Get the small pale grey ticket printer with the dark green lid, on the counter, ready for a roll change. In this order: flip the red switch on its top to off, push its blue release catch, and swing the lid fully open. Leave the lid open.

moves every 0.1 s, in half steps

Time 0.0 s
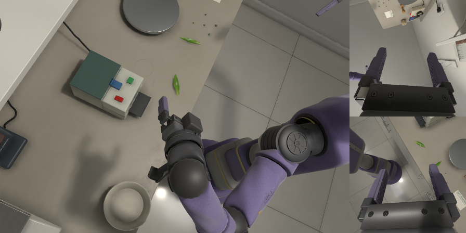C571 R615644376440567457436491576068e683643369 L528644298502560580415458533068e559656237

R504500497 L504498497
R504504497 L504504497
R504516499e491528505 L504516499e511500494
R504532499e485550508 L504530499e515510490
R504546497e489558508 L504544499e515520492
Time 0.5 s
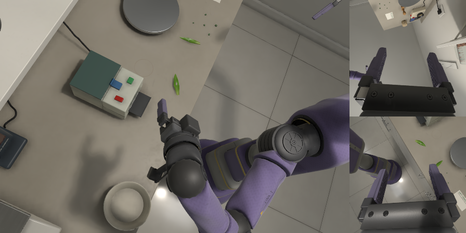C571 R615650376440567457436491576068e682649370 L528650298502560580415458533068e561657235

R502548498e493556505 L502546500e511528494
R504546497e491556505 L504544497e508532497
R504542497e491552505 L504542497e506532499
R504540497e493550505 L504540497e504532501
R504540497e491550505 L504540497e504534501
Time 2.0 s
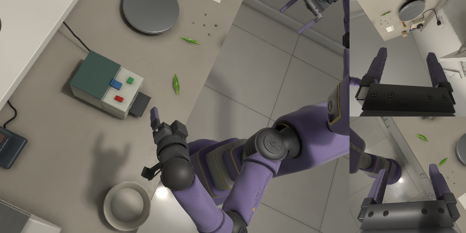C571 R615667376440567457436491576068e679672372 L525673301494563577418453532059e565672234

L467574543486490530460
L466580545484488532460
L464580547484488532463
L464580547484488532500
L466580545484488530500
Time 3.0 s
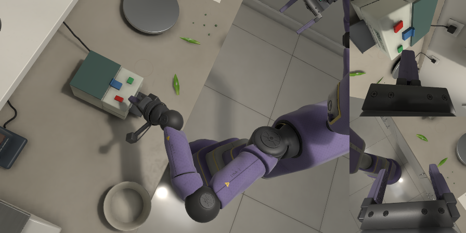C571 R615667376440567457436491576068e679672372 L505715326443564551447424538000e550672248

L486530514494494517500
L495514507495496511500
hold
hold
hold
L502498498
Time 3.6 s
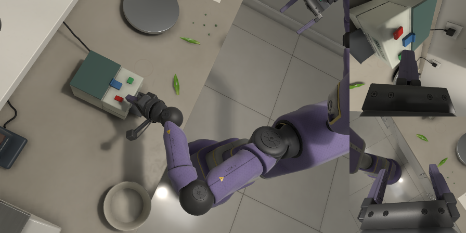C571 R615667376440567457436491576068e679672372 L504718327438562548452421538000e547674251

L500500500
L488512504
L475524507
L475528507
L482528504
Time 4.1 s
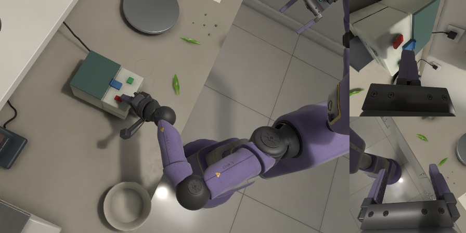C571 R615667376440567457436491576068e679672372 L499723329438562548451422539000e544675255

L492524503
L500520500500500500500
L502516498
L502514498
L500512498
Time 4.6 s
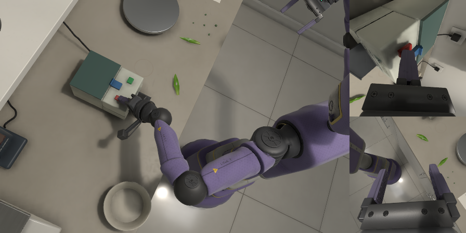C571 R616667376440567457436491576068e679672372 L497728329438562549452421538000e543677257

L500506500
L500492500
L499478504
L493470525
L493472541
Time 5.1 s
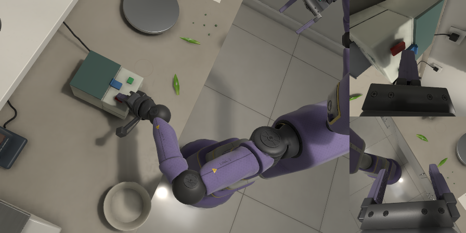C571 R615667376440567457436491576068e679672372 L496725332438562548451422539000e542677258

L494488547
L492502543
L494506529
L500506512
L502504502
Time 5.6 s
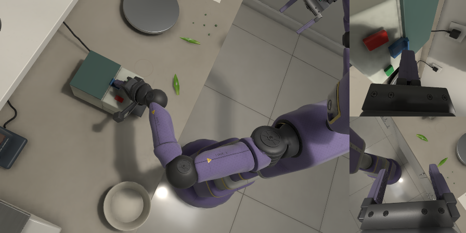C571 R615667376440567457436491576068e679672372 L494725342438562548451422539000e539680267

hold
hold
hold
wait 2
L506496497
hold
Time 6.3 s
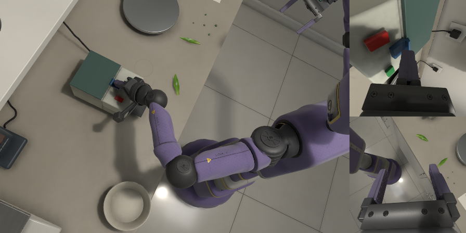C571 R615667376440567457436491576068e679672372 L494725342438562548451422539000e539680267

L506496497
hold
hold
hold
L502508498
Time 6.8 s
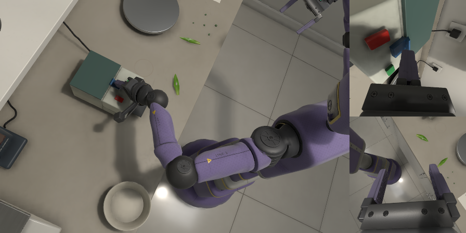C571 R615667376440567457436491576068e679672372 L494725342438562548451422538000e539680266

L502516498
L504518497
L506518497
L508516497
L506514499
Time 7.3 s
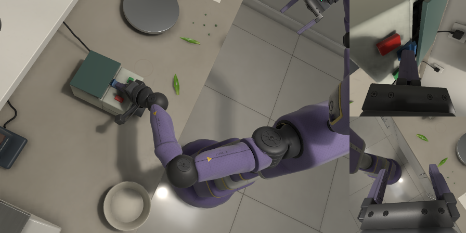C571 R616667376440567457436491576068e679672372 L495729341438562548452421538000e539681267

L504510499
hold
L500494500
L498478502
L498474502
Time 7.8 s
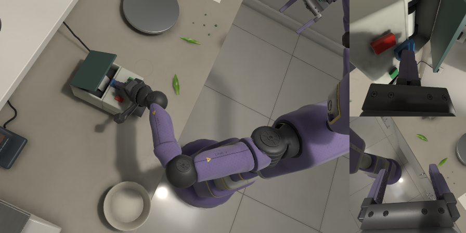C571 R615667376440567457436491576068e679672372 L494727342438562548451422539000e539680267

L500474500
L502480498
hold
hold
hold
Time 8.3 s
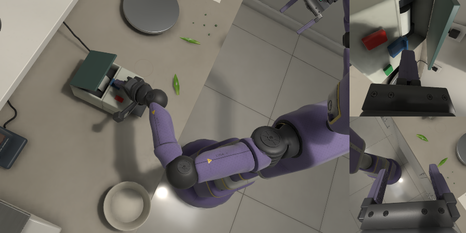C571 R615667376440567457436491576068e679672372 L494724342438562548451422538000e539680266

hold
L488492504
L473486508
L464488515502500502500
L460488518504500503500
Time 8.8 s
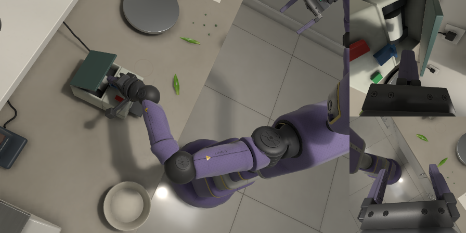C571 R615667376440567457436491576068e679672372 L487723345438561549452421538000e538681269

L468474514505500505500
L477460511503500508500
L475454511505500507500
L470454514505500505500
L464460517505500505500
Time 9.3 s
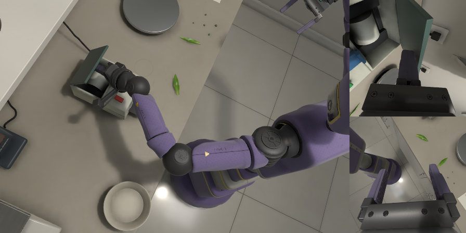C571 R615667376440567457436491576068e679672372 L478712349435556551456417535000e537681275

L458468518505500507500
L454474520505500507500
L456480520505500507500
L462488517505500507500
L469494512
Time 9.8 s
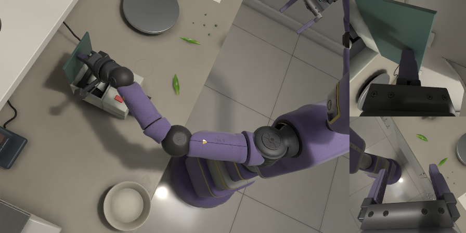C571 R615667376440567457436491576068e679672372 L465708354432550554460414531000e537683287

L479496509
L489498506
L498498502502500502500
hold
L502498500500500502500
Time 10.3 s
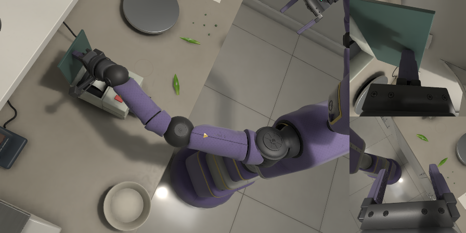C571 R615667376440567457436491576068e679672372 L462708356432550554461413531000e537684293

hold
hold
L519492491500500500500
L540486482498500498500
L564478469496500497500
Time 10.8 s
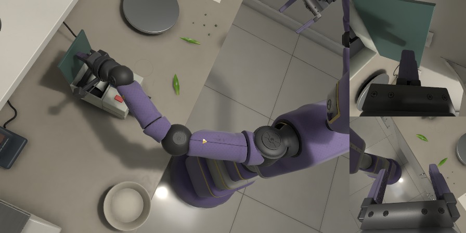C571 R615667376440567457436491576068e679672372 L467706354432551553460414532000e537683287

L585470460495500495540
L591466457495500493540
L586470462495500493540
L569478471495500493540
L546486480497500494540
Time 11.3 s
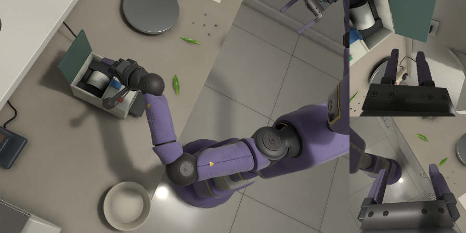C571 R615667376440567457436491576068e679672372 L487699344435557551455418535036e539678268

L525492489498500498539
hold
L506498497
hold
hold
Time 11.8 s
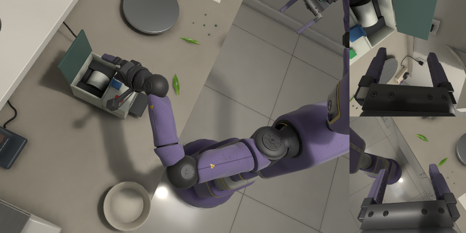C571 R615667376440567457436491576068e679672372 L489698343436558550455418536068e539678267

hold
hold
hold
hold
hold
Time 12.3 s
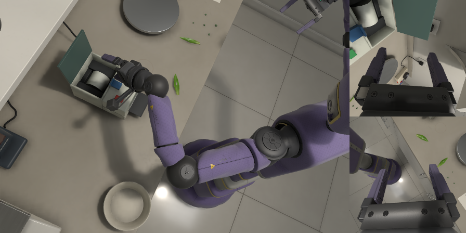C571 R615667376440567457436491576068e679672372 L489698343436558550455418536068e539678266

done
